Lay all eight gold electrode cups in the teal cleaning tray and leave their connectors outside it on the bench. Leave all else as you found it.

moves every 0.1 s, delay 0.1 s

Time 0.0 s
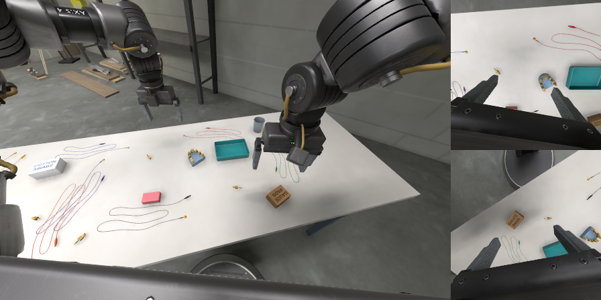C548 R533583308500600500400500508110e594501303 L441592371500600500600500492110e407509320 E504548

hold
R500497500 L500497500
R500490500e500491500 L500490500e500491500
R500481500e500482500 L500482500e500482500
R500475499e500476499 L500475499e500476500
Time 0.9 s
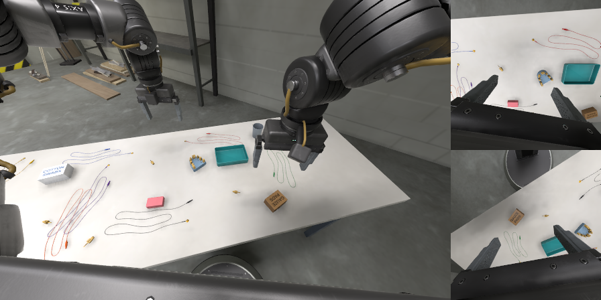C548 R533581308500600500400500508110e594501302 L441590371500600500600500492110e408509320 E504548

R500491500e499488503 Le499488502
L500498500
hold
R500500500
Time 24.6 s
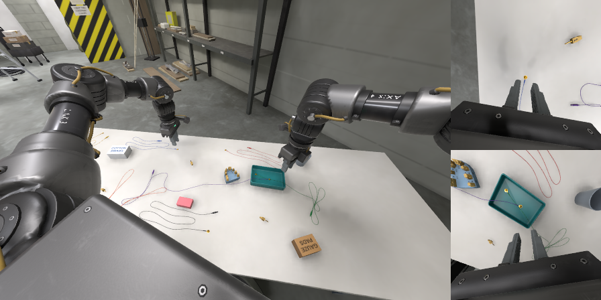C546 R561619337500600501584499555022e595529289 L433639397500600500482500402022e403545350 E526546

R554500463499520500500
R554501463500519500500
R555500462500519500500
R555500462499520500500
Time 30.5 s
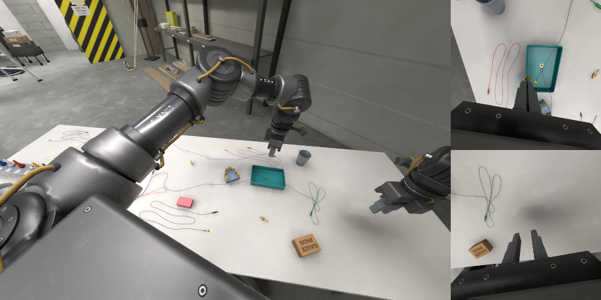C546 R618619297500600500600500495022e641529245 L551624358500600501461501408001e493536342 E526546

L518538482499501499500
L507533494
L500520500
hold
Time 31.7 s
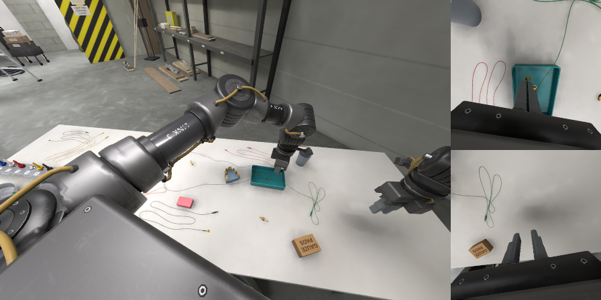C546 R618619297500600500600500495022e642529245 L558643351500600500460500408001e502549337 E526546

L500519499
L500515499501500500500
L500509500501500500521
hold
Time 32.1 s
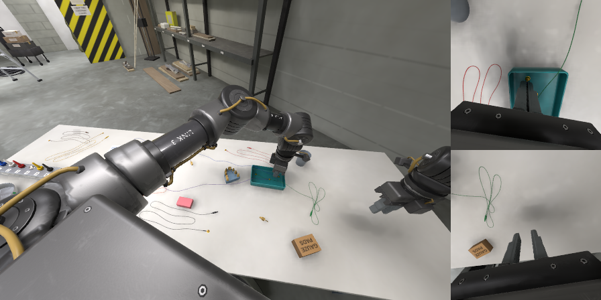C546 R618619297500600500600500495022e641529244 L558650351499600500460500408001e504554336 E526546

hold
hold
hold
hold
L500487500
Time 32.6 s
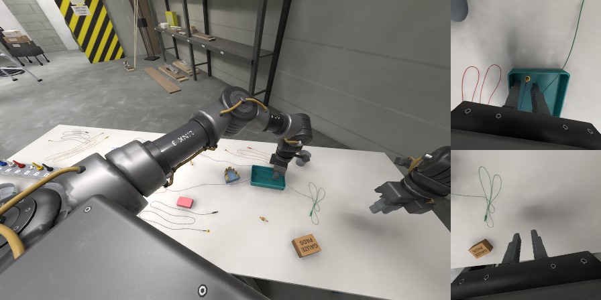C546 R618619297500600500600500495022e641529244 L558650351499600500460500408022e504555336 E526546

L498473501
L491460507
L481457514
L469464525
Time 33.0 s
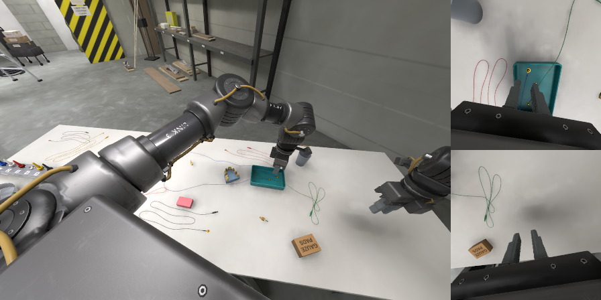C546 R618619297500600500600500495022e641529245 L556639353500600501460501408022e501548338 E526546

L458477533499501500500
L452489537
L450496539
L450499539500500500500
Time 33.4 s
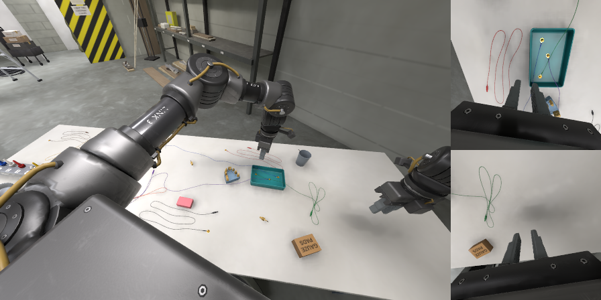C546 R618619297500600500600500495022e641529244 L539630366500600500459500409022e486540346 E526546

L451500538
L451501538e464498512
L452503538e469499509
L454508536e474502507
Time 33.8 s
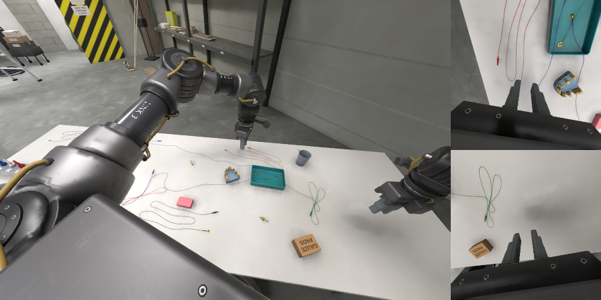C546 R618619297500600501600500495022e642530244 L519631382500600500459500409022e470539353 E526546

L458514532500501500500
L473520522
L486523511
L496517503
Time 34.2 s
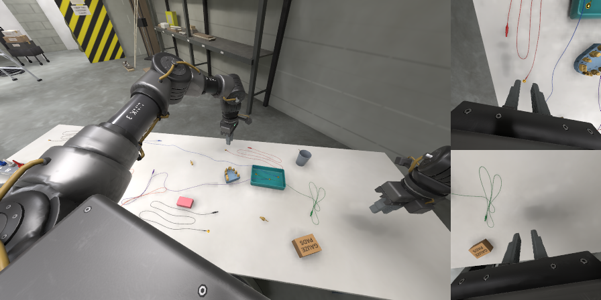C546 R618619297500600500600500495022e642529244 L505637394500600500458500409022e461542356 E526546

hold
hold
hold
hold
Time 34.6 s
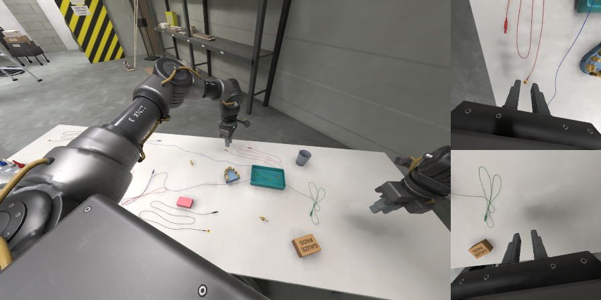C546 R618619297500600500600500495022e641529244 L504639394500600500458500409022e461545356 E526546

L500510498500508500500
L499520496500517500500e498513502
L498526495500519500500e498518502
L498524497500515500500
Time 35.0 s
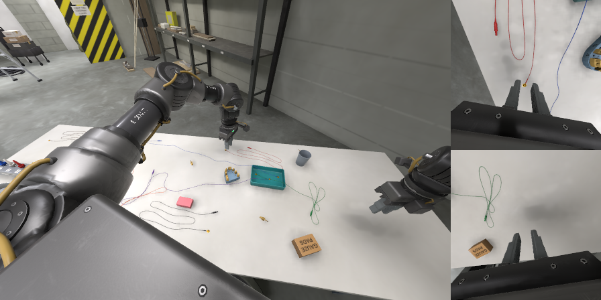C546 R618619297500600500600500495022e641530245 L504645393500600500445500416022e461548356 E526546

L499519498500508500500
L500513499501503500478
L500507499
L500503500500500500500
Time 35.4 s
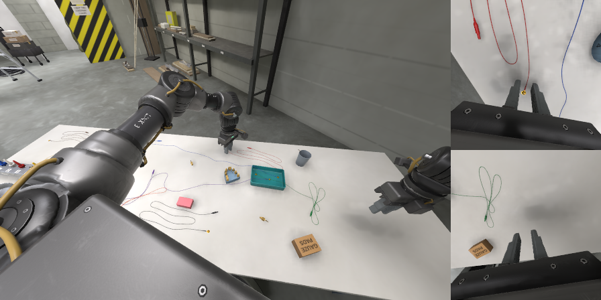C546 R618620297500600500600500495022e641530244 L503652392500600500437500423022e462553357 E526546

hold
hold
L500501500
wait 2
L500486500500499500500
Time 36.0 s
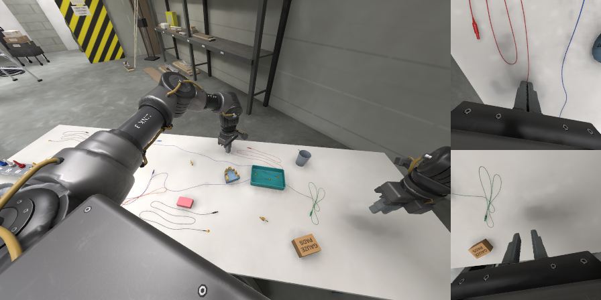C546 R618619297500600501600500495022e641530245 L503652393500600500437500423001e462553357 E526546

L500470499500496500500
L505453494500486500500
L510447484500474500500
L521453469500464500500
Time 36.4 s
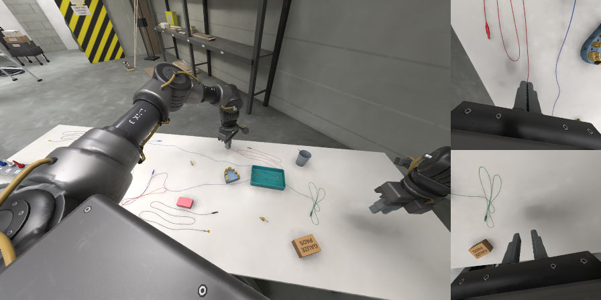C546 R618619297500600500600500495022e641529244 L504642391500600500443500418001e459547356 E526546

L530466455500459500500e505479496
L536483447499458500500e516482494
L539493444499457500500e524488493
L540500442499456500500e530495492
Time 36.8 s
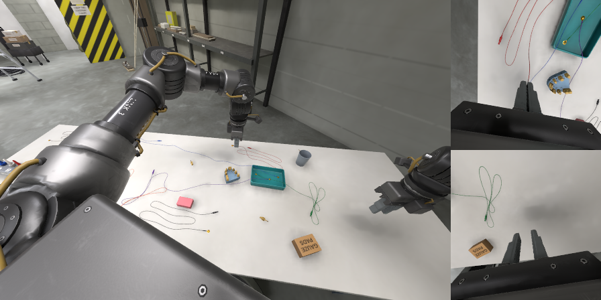C546 R618619297500600500600500495022e642529244 L515627376500600501494501400001e460537355 E526546

L539504442499457500500e533499491
L536512447499459500500e535509491
L532521453499463499500
L521529470499474499500
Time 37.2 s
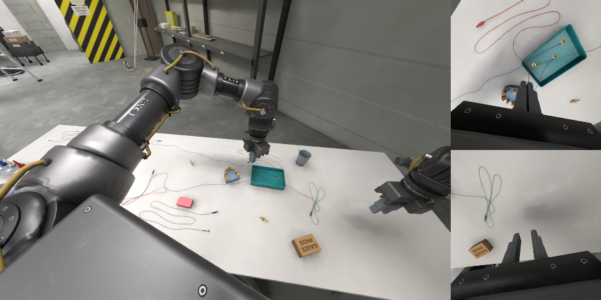C546 R618619297500600501600500495022e641529245 L530629353500600501552501414001e473537352 E526546

L509530487500487500500
L501520497500495500500
L499508499
hold
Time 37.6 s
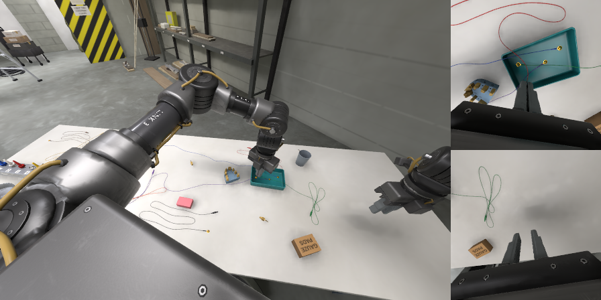C546 R618619297500600500600500495022e641529244 L536640344500600500571500430001e480547350 E526546

hold
hold
L500508501
L500516502
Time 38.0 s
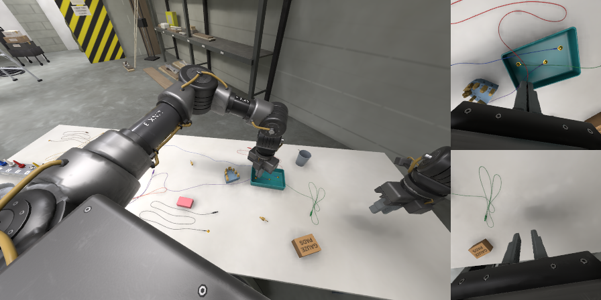C546 R618619297500600501600500495022e641530245 L536640345500600500571500430001e480547351 E526546

L500521501
L501519501
L500516501
L500512501500500500521
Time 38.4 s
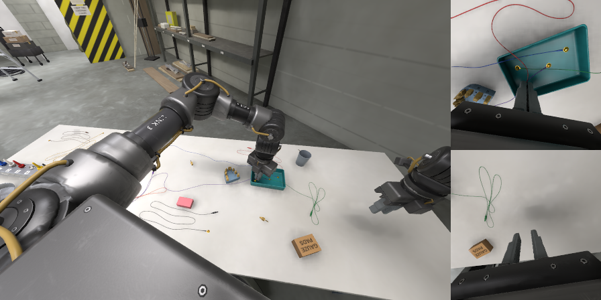C546 R618619297500600500600500495022e641529244 L536647345500600500571500430001e481552350 E526546

hold
L500502500
hold
L500500500
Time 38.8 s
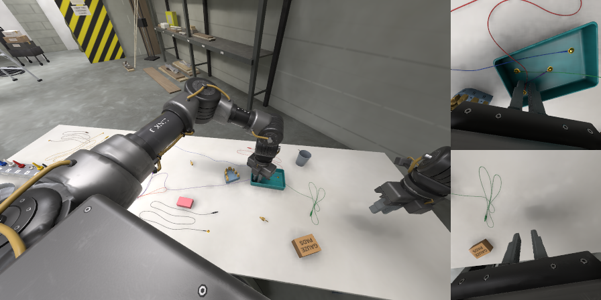C546 R618619297500600500600500495022e641529244 L536650345500600500571500430019e481555350 E526546

hold
hold
hold
L499486500e498487501
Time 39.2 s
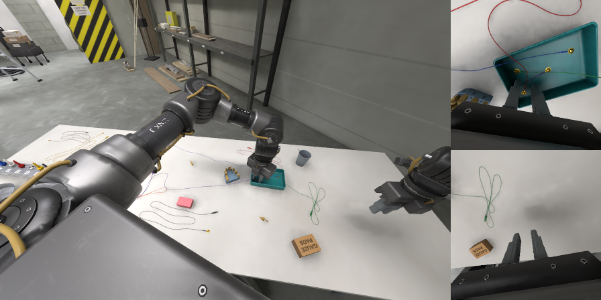C546 R618619297500600500600500495022e641529245 L536650345500600500571500430022e481555350 E526546

L499469500e496475501
L496452502e490465502
L491444504e484459502
L477446511e474452502
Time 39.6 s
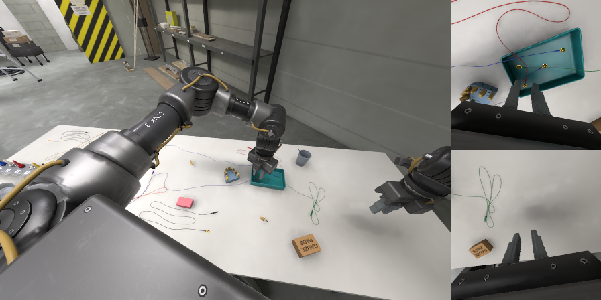C546 R618619297500600500600500495022e641529244 L535639346500600500571500430022e479546351 E526546

L462455518e462457504
L449471525
L442485528
L439496530
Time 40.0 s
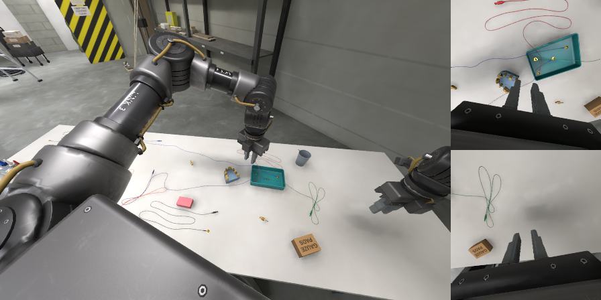C546 R618619297500600501600500495022e641529245 L522621353500600500571500430022e464530353 E526546

L440499530e444497504
L442500528e448496500
L445499526
L454499522
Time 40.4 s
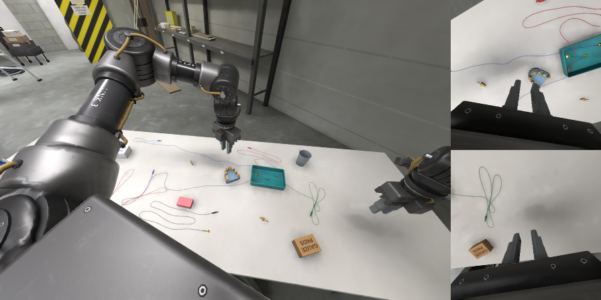C546 R618619297500600500600500495022e642529244 L497620365500600500571500430022e441529355 E526546

L465500517
L481501510
hold
hold
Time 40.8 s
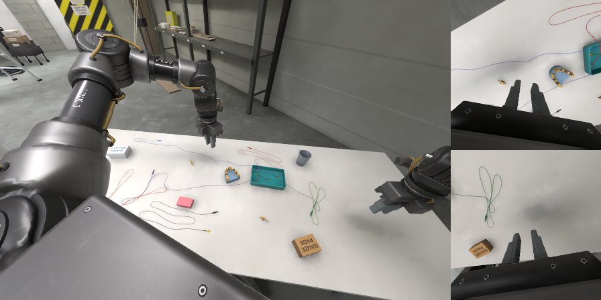C546 R618619297500600500600500495022e642529244 L483620372500600500571499430022e428530354 E526546

hold
hold
B500500502
B497500507
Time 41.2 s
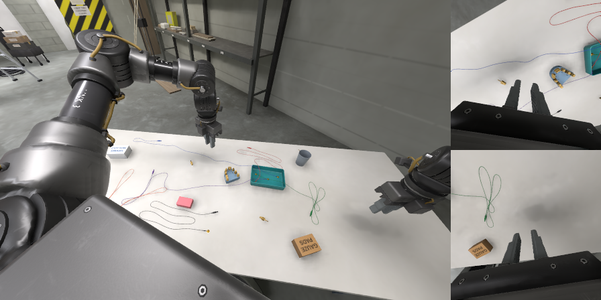C546 R618619297500600500600500495022e641529245 L482620372500600500571500430022e428530354 E526546

B493500514
B489500523
R498499499 L498498498 B486500532
R498499500 L497499499 B483499540
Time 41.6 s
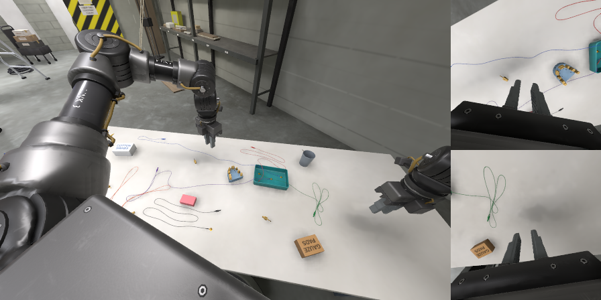C546 R618619297500600500600500495022e641529244 L482620372500600500571500430022e427530354 E526546

B479499547
B476499553
R499499499 B473498558
B471498566
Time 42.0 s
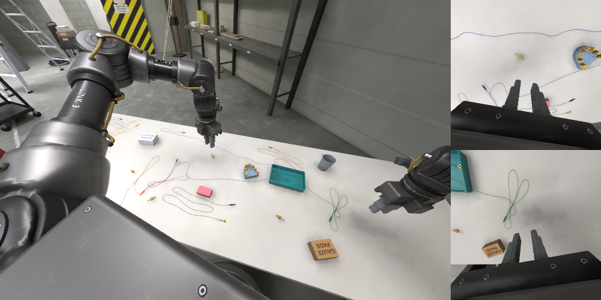C546 R618619297500600500600500495022e641529244 L482620372500600500571500430022e428530354 E526546

R499499500 B468498571
L498500500 B466497575
B464497579
L499499499 B462497581
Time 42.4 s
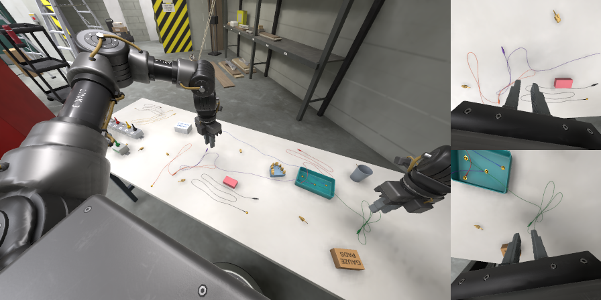C546 R618619297500600500600500495022e641529245 L482620372500600500571500430022e427530354 E526546

R500500499 B461497583
R500500499500500500500 B460496586
B460496588
B460496586
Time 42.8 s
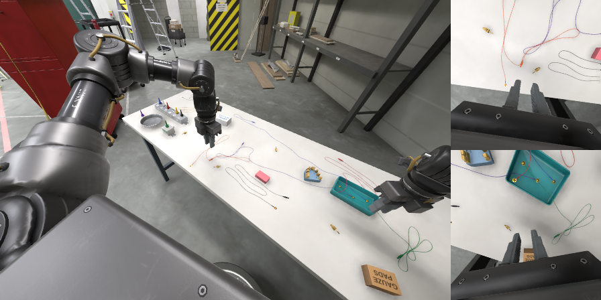C546 R618619297500600500600500495022e641529245 L482619372500600500571500430022e427530354 E526546

B460496585
B460496584
B460496583
B462497580
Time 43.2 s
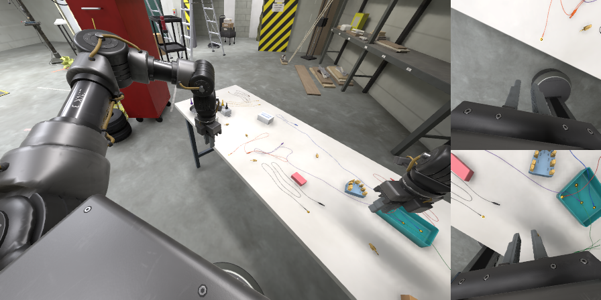C546 R618619297500600500600500495022e641529245 L482620372500600500571500430022e427530354 E526546

B463497576
B465497573
B467497570
B470497564
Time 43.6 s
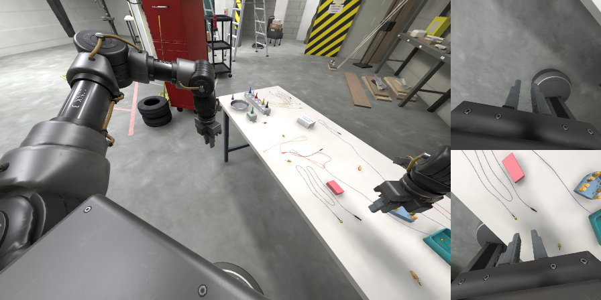C546 R618619297500600500600500495022e641529245 L482620372500600500571500430022e428530354 E526546

B472498559
R501500499 L501500500 B475498552
B478498546
B481498541
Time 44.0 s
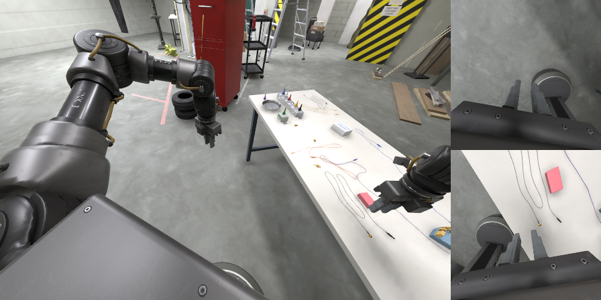C546 R618619297500600500600500495022e642529245 L482619372500600500571500430022e428530354 E526546

L501500500 B485499533
B488499526
L502500500 B491499519
R501500499 B495499512
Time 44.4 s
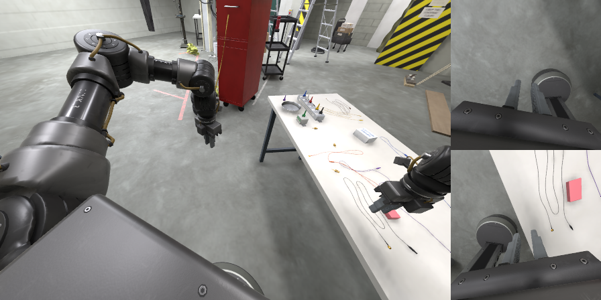C546 R618619297500600500600500495022e642529245 L482619372500600500571500430022e428530354 E526546

L502500500
hold
hold
hold
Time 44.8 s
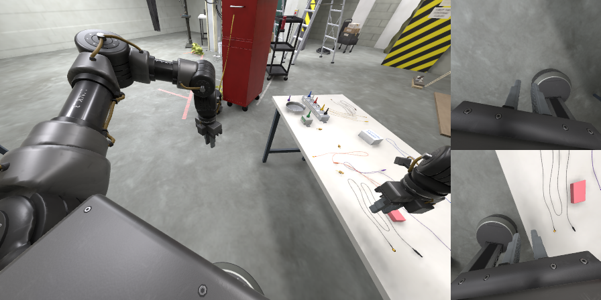C546 R618619297500600500600500495022e641529245 L483619372500600500571500430022e428530354 E526546

R500500499
R500500499
hold
hold
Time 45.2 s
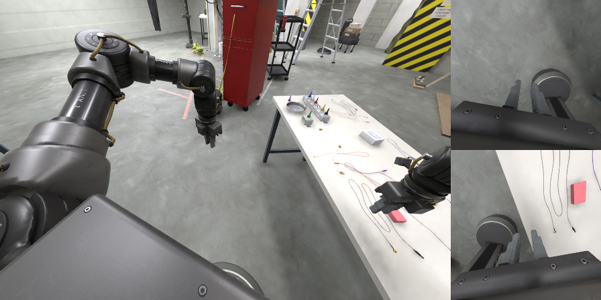C546 R618619297500600500600500495022e642529245 L483619372500600500571500430022e428530354 E526546

R510506490 B500500500
R521512479
R533519467500501500500
R540523460
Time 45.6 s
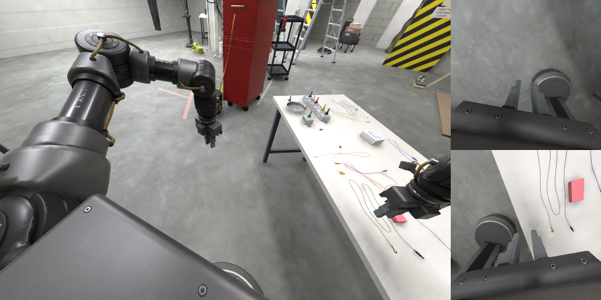C546 R622622293500600500600500495022e644531240 L483620372500600500571500430022e428530354 E526546

R543527458
R540529461500501500500e513518459
R530529470
R518525481
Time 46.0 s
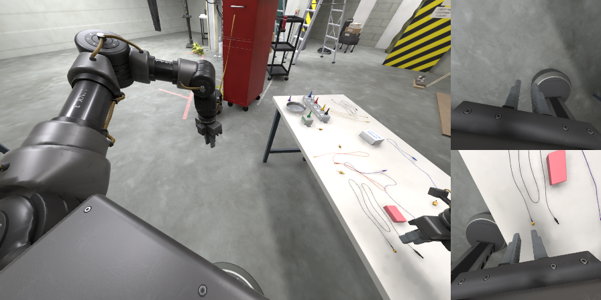C546 R638632277500600500600500493022e650539223 L482619372500600500571500430022e428530354 E526546

R508516492
hold
R500500500
hold
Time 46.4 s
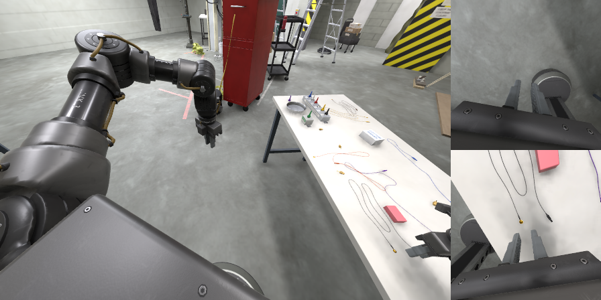C546 R643640272500600500600500493022e652543218 L482620372500600500571500430022e428530354 E526546

hold
hold
R498506507500498500500
R496512514500495500500
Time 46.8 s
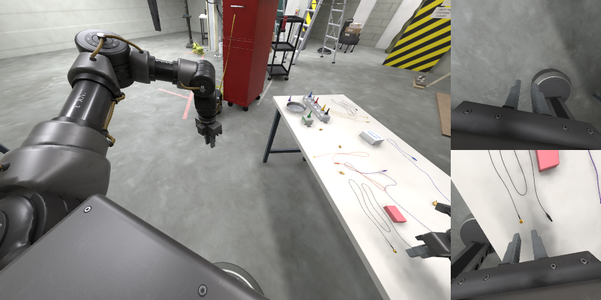C546 R643639272500600500600500493022e652543218 L482620372500600500571500430022e428530354 E526546

R495516518499492500500
R495517519500492500500
R496518514500494500500
R497518509500496500500
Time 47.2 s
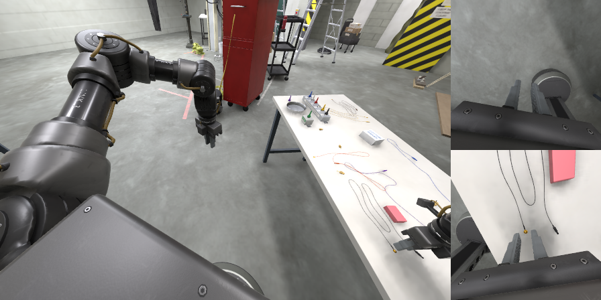C546 R642645278500600499600500502022e651546226 L482620372500600500571500430022e428530354 E526546

R499515504
R500511501
hold
hold
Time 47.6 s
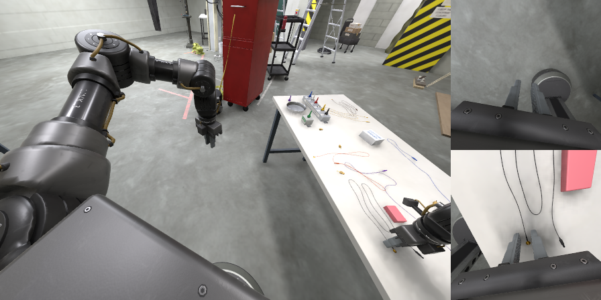C546 R641652281500600499600500506022e650549231 L482620372500600500571500430022e428530354 E526546

hold
R500501500500500501478
hold
hold
